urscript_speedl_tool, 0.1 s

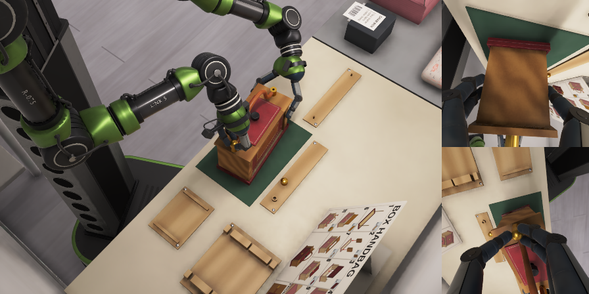R -10 1075 639, 0 100 0, -66 0 75, 10, tips 0 -14 145, 12 12 147, -12 14 147. L 98 1167 816, -43 59 -68, 84 0 -54, 95, tips 0 57 146, 12 -55 147, -12 -55 147. Base. Camera 2039, -4 86 50, 100 4 0

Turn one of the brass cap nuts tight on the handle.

speedl(in_tool([0.000, 0.000, 0.000, 0.00, 0.00, 0.00]), a=5) # right
rq_move(227) # right
set_thumb([0.000, -0.020, 0.002]) # right
set_index([0.000, 0.025, 0.003]) # right
set_middle([0.000, 0.024, 0.003]) # right
speedl(in_tool([0.000, 0.000, 0.000, 0.00, 0.00, 0.00]), a=5) # left
rq_move(94) # left
set_thumb([0.000, 0.000, 0.000]) # left
set_index([0.000, 0.000, 0.000]) # left
set_middle([0.000, 0.000, 0.000]) # left
set_base([0.000, 0.000, 0.00])
